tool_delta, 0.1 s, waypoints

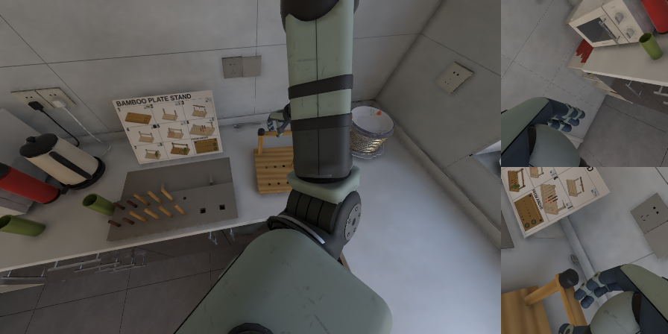R 97 474 480, 1 100 0, -54 0 84, 29, tips 12 19 104, 20 60 105, 6 60 105, -8 34 55. L -571 346 -170, -1 100 0, 99 1 -12, 81, tips 13 10 103, 18 -89 104, 3 -89 105, -11 -90 102. Base. Head -48 56. Camera 1501, 0 83 55, 100 0 0

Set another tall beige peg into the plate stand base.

R546524495500500499501t500500500i500501500m500501500r500500500 L499501500500500501500 B500500500 E501500
